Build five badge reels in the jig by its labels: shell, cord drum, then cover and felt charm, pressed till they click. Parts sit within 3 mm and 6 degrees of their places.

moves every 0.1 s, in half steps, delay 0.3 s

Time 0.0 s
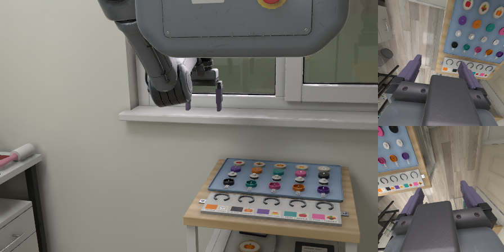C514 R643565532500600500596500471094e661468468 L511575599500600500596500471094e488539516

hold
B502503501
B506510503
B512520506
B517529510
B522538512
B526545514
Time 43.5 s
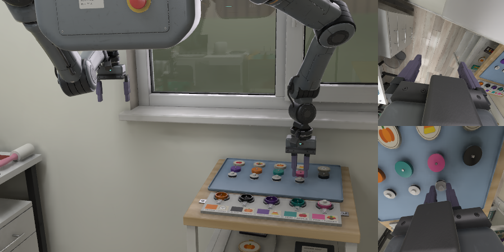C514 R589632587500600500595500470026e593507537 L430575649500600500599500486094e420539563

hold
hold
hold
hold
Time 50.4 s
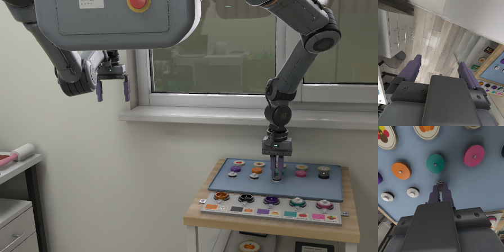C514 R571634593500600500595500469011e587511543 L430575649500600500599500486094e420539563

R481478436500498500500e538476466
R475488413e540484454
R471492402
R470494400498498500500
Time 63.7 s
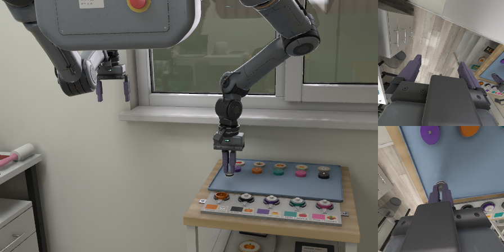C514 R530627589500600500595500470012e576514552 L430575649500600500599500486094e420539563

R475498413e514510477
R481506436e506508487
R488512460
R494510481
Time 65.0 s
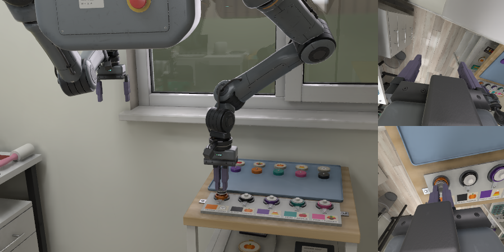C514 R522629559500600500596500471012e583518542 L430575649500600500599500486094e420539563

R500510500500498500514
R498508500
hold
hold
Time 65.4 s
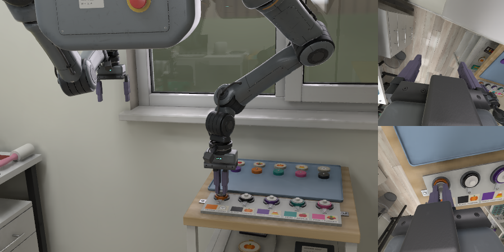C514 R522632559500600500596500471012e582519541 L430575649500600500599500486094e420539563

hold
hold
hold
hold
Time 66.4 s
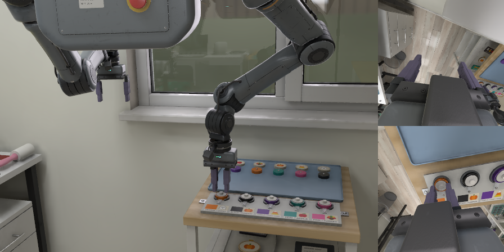C514 R522629560500600500596500471026e583518541 L430575649500600500599500486094e420539563

R526502591
R526504591
R526504591500502500500
R528504590e462492536
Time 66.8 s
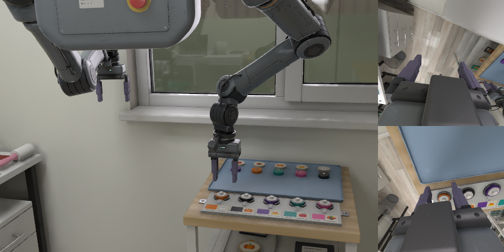C514 R527627576500600500596500471052e581515547 L430575649500600500599500486094e420539563

R527504588
R527502588
R526504581
R522508573
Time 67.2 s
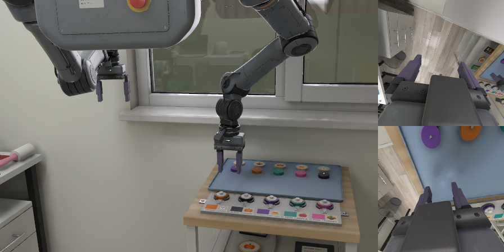C514 R533628596500600500595500470052e574514553 L430575649500600500599500486094e420539563

R515512554
R510514533
R507512513
R503506504
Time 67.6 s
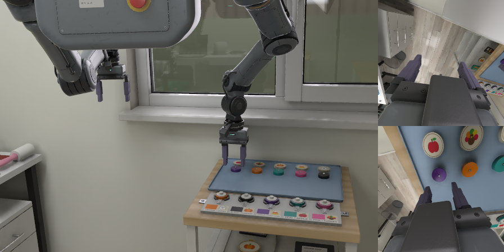C514 R538630614499600500595501470052e561514561 L430575649500600500599500486094e420539563

hold
R500502500
hold
hold
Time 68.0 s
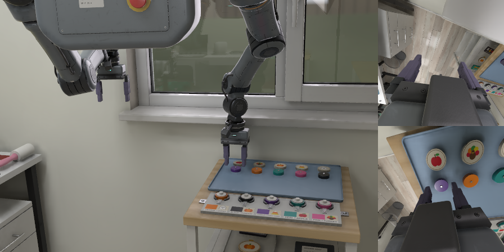C514 R539632618500600500595500470052e555516562 L430575649500600500599500486094e420539563

R500510500
R502520502500502500476
R500520500
R500512500500500498500
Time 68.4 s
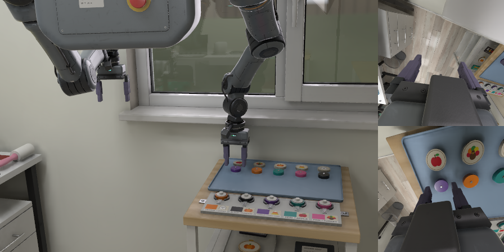C514 R539632618500600500595500470052e555516562 L430575649500600500599500486094e420539563

hold
hold
hold
hold
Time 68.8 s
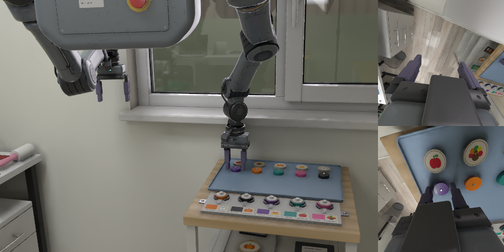C514 R540636618500600500595500469039e550518563 L430575649500600500599500486094e420539563

hold
R500484500
R503470493
R514470467e579474485
R520480433e599476466
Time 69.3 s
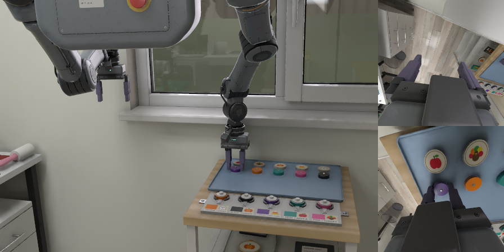C514 R539635618500600500595500469037e550519563 L430575649500600500599500486094e420539563

R525488408e604484449
R525490399500498502500e595488443
R524492395e584486439
R526494395e574486439
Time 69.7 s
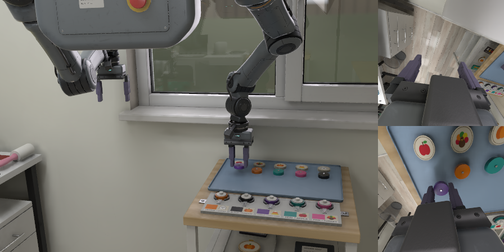C514 R543630608501600500595499469037e566514559 L430575649500600500599500486094e420539563

R526494395e565486436
R526494395498498500500e559484436
R527494397e554482434
R527494397e550482433
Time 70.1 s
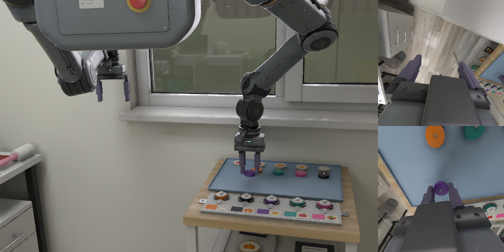C514 R549628585500600501595500470037e585510545 L430575649500600500599500486094e420539563

R528494401e544480434
R525498408e537482438
R517506431e524488455
R512514457e510496476
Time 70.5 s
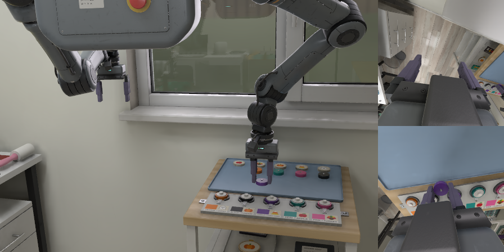C514 R555626562500600500596500471037e598507530 L430575649500600500599500486094e420539563

R505512483
hold
R500502500
hold
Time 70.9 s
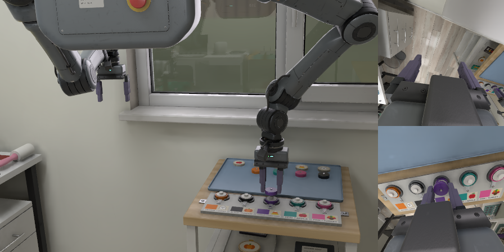C514 R558628549500600500596500471037e603504520 L430575649500600500599500486094e420539563

hold
hold
R500506500
R500512500
R500514498
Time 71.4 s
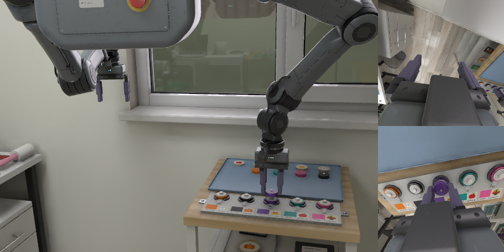C514 R558628548500600500596500471037e603504520 L430575649500600500599500486094e420539563

R500512498
R502514498
R502516498
R500516498
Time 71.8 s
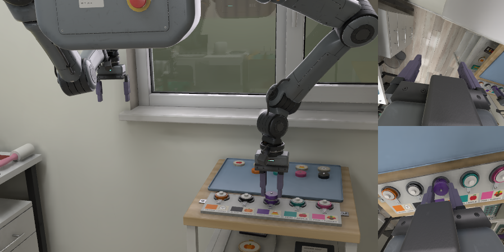C514 R558631548500600500596500471037e602506521 L430575649500600500599500486094e420539563

R500514498500500500515
R500508498
R500500500
hold
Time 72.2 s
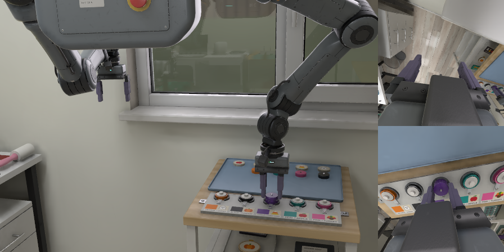C514 R558632548500600500596500471037e602506521 L430575649500600500599500486094e420538563

hold
hold
hold
hold
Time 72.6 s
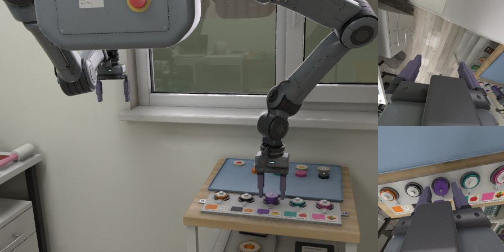C514 R558632548500600500596500471052e602506521 L430575649500600500599500486094e420539563

hold
R500488500
R498480500500500500470
R500486502
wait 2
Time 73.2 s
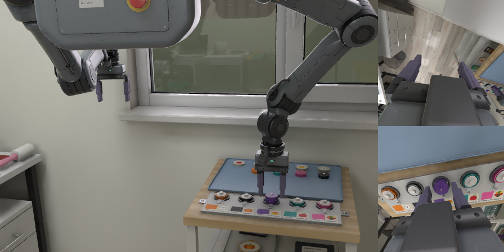C514 R558630548500600500596500471052e602506520 L430575649500600500599500486094e420539563

R500500500
hold
hold
R500504500
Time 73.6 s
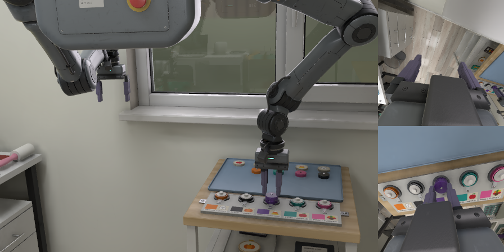C514 R558629548500600500596500471023e603505520 L430575649500600500599500486094e420539563

R500510500
R500518498
R501520496
R501518496
hold
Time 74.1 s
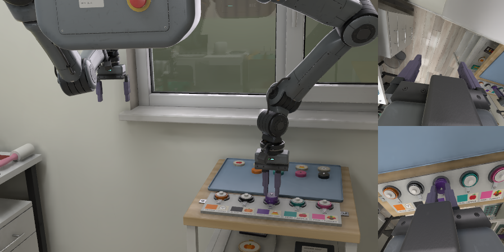C514 R558630549500600500596500471022e602505520 L430575649500600500599500486094e420539563

hold
hold
R502494498
R503472504500500498530
R511470537e503482514
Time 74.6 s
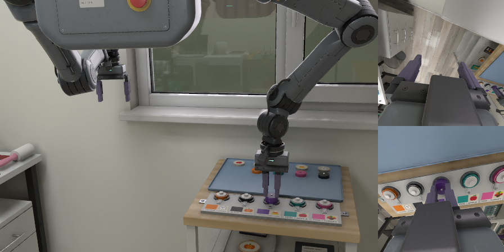C514 R558631549500600500596500471022e602506520 L430575649500600500599500486094e420538563

R520484571e492492532
R527496595e484500542
R530504602500502500500e477504549
R531506606e470508553
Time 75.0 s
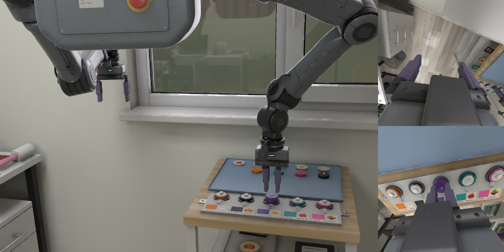C514 R559627551500600500596500471022e603504521 L430575649500600500599500486094e420539563

R531508604e466510554
R531508604500502500500e460512557
R532506602e453514560
R530506600e446514557
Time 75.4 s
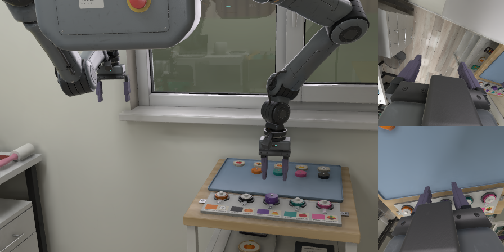C514 R566627573500600500596500470052e598505531 L430575649500600500599500486094e420539563

R528510592e438518559
R521516567e442518548
R514518542
R508514519
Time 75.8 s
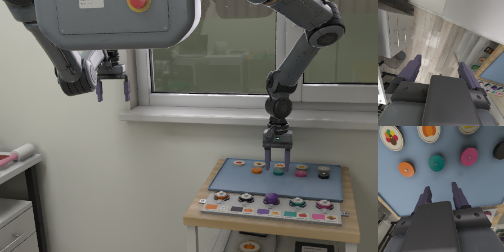C514 R573628596500600500595500470052e587508545 L430575649500600500599500486094e420539563

R503508504
hold
hold
hold
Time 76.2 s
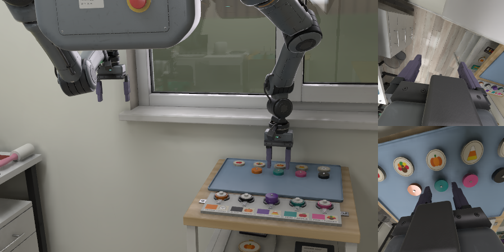C514 R576632607500600500595500470052e577512552 L430575649500600500599500486094e420539563

R502510500
R502520500500500500476
R500520500
R500512500
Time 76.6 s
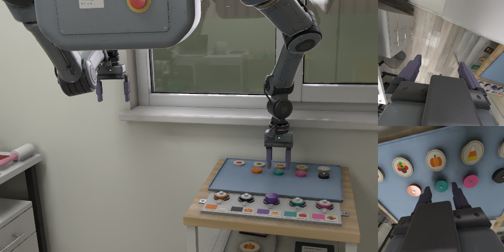C514 R576632607500600500595500470052e577512552 L430575649500600500599500486094e420539563

hold
hold
hold
hold
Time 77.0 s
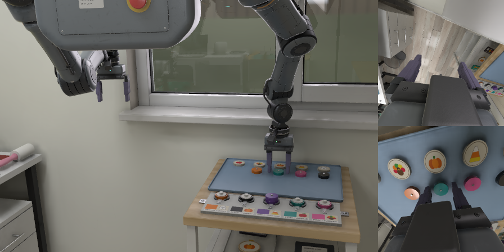C514 R576636607500600500595500470052e574515553 L430575649500600500599500486094e420539563

hold
hold
R500486500
R499472496
R502470469
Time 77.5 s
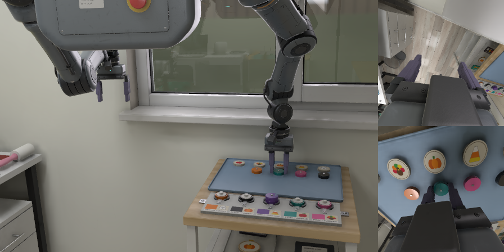C514 R576636607500600500595500470037e574515553 L430575649500600500599500486094e420539563

R502478436
R502486416
R500492408e563476437
R500494404500498502500e557476438
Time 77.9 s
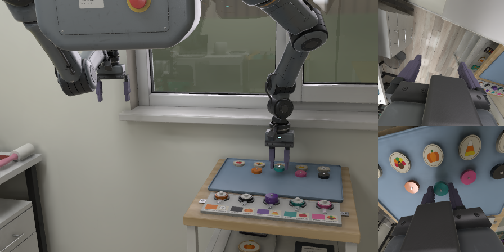C514 R576630602501600500595500470037e581511550 L430575649500600500599500486094e420539563

R499494402e550478435
R501494402e543482437
R502494404e537482438
R502494404e533480439
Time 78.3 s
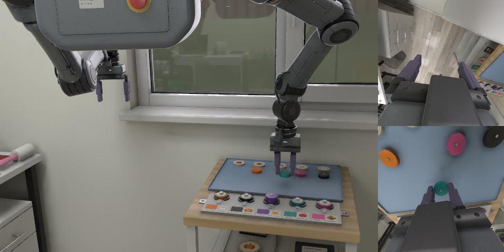C514 R576628582500600500596500470037e595505536 L430575649500600500599500486094e420539563

R502494404500498500500
R501496410
R500498418
R500506439
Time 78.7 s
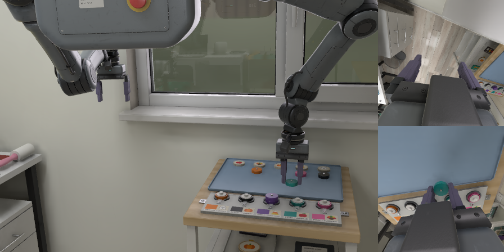C514 R576627560500600500596500471037e604501521 L430575649500600500599500486094e420539563

R499512464
R499510486
R501506496
hold
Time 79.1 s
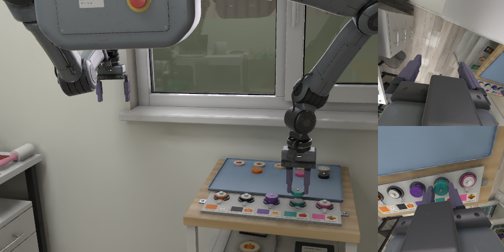C514 R577627544500600500596500471037e608498510 L430575649500600500599500486094e420539563

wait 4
R498500502
hold
hold
hold
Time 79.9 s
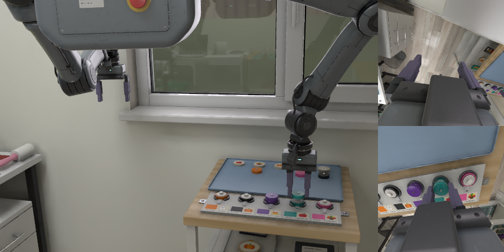C514 R577628543500600500596500471037e608498510 L430575649500600500599500486094e420539563

R500506500
R500512500
R500514500
R500512500
R500514498
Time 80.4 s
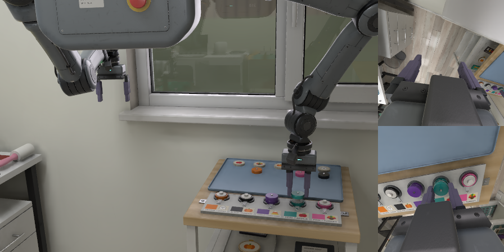C514 R576629543500600500596500471037e608499510 L430575649500600500599500486094e420539563

R499516496
R499516496
R499514496500500500515
R500506498
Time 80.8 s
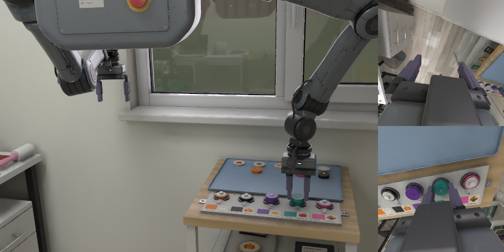C514 R576631543500600500596500471037e607500511 L430575649500600500599500486094e420539563

R500500498
R500498500
hold
hold
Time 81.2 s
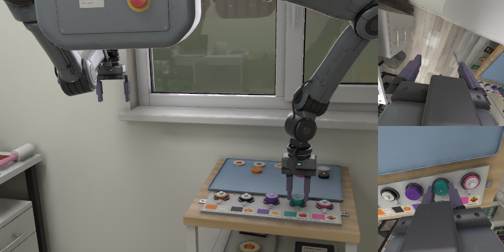C514 R576632543500600501596500471037e607501511 L430575649500600500599500486094e420539563

hold
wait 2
R500484500
R503470506
R513476534e501488516
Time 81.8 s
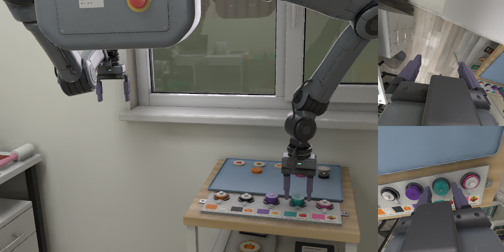C514 R576632543500600500596500471052e607500511 L430575649500600500599500486094e420539563

R522488569498502500500
R526496593
R530502600
R531506604
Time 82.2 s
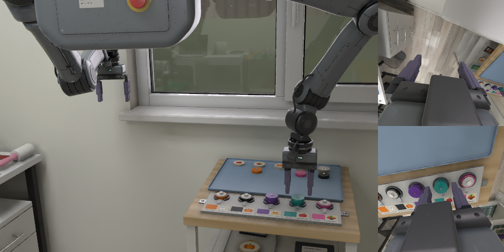C514 R578627546500600500596500471052e608498511 L430575649500600500599500486094e420539563

R531506604
R530506602502502498500e461516571
R530504602
R530506600
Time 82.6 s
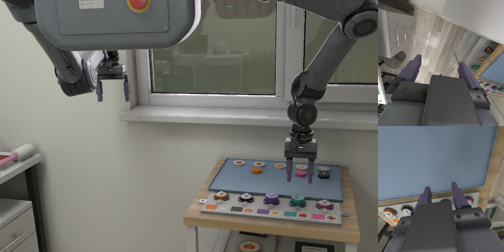C514 R584627568499600500596500470052e603501523 L430575649500600500599500486094e420539563

R528510590
R521514567500500500500
R514516542
R509514517
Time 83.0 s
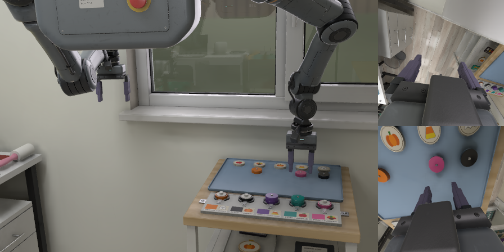C514 R591629591500600500595500470052e593506539 L430575649500600500599500486094e420539563

hold
R502502500
hold
hold
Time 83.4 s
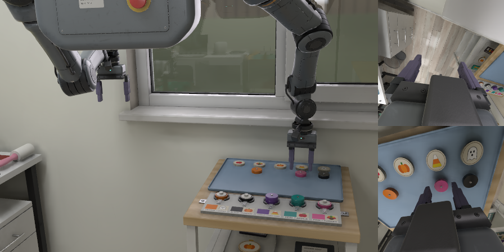C514 R594632601500600500595500470052e582511548 L430575649500600500599500486094e420539563

hold
R500510498
R500520498500500500476
R498520500
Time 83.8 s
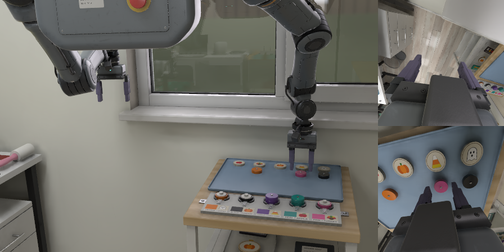C514 R594632601500600500595500470052e582511548 L430575649500600500599500486094e420539563

R500512502
hold
hold
hold
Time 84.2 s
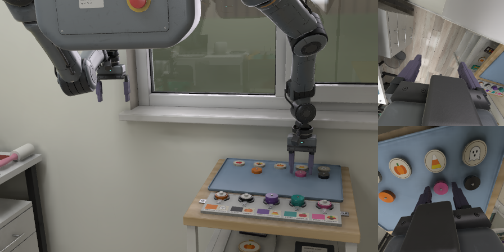C514 R594635601500600500595500470052e579514549 L430575649500600500599500486094e420539563

R500500500
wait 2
R500484500
R501470494
R504472469
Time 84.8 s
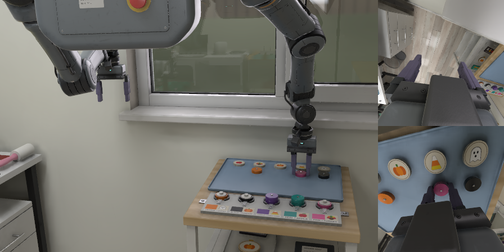C514 R594636601500600500595500470037e578515549 L430575649500600500599500486094e420539563

R500480439e567464448
R500486416
R500490408
R501492402
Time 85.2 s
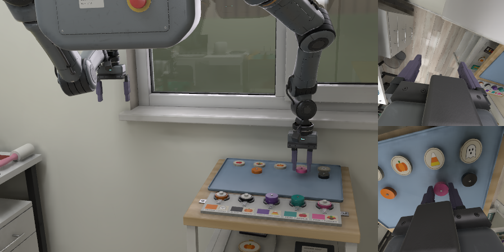C514 R594631598500600500595500470037e586510545 L430575649500600500599500486094e420539563

R500494404500498500500
R500494404
R500494404e533470439
R502492404
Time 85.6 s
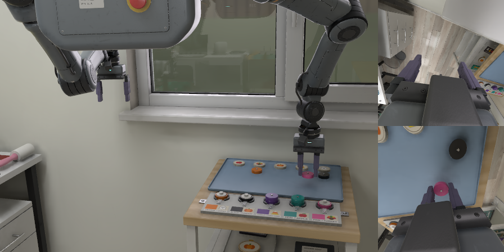C514 R594628578500600500595500470037e600503529 L430575649500600500599500486094e420539563

R502492406
R500496408
R501500420
R501506443
